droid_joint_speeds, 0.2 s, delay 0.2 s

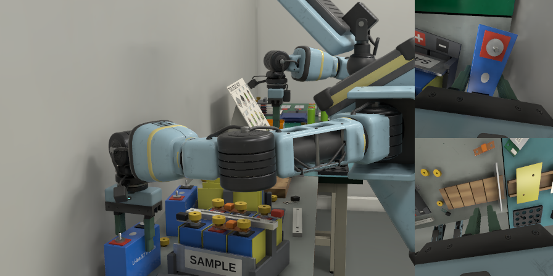R joints 153 72 -108 109 -77 97 27, 456 -399 200, 0 0 -100, 18 -98 0, 16. L joints 120 63 -91 90 89 -87 117, 543 417 70, 0 -1 -100, 100 -1 0, 54. Torso joints 330. Base. Camera -34 1432 511, 37 -91 -18, -93 -37 -2

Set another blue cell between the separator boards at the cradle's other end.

[0.00, 0.00, 0.00, 0.00, 0.00, 0.00, 0.00, 0.85, 0.03, 0.00, 0.02, -0.01, 0.01, -0.04, 0.00, 0.63, 0.000, 0.000, 0.000, 0.00]
